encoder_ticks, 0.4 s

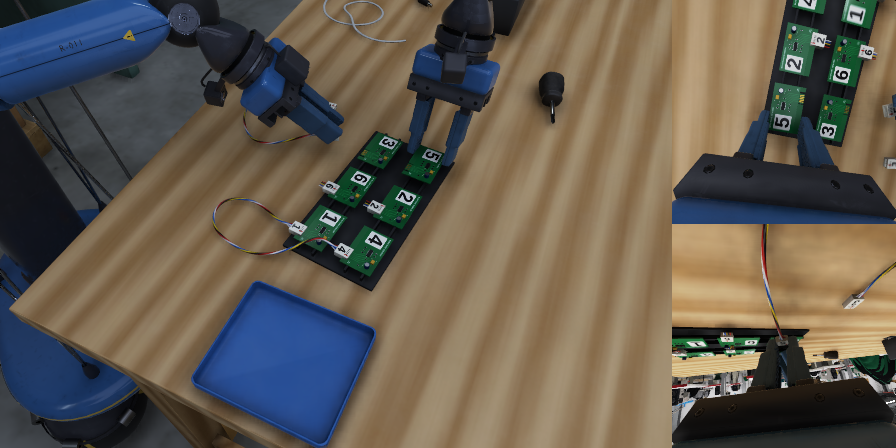R joints -48 17 81 -18 -57 26, 529 200 48, 63 32 -71, -45 89 1, 14. L joints 11 42 46 20 -91 81, 658 251 30, 1 -34 -94, -100 -4 0, 39. Torso joints 668. Camera 808 -234 506, -32 52 -79, 85 52 -1
1499,2245,2970,1845,1403,2344,14,2173,2524,2576,2273,1009,2969,39,668

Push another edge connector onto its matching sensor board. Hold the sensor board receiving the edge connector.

1511,2402,2724,1702,1414,2568,0,2173,2507,2617,2273,994,2998,29,668
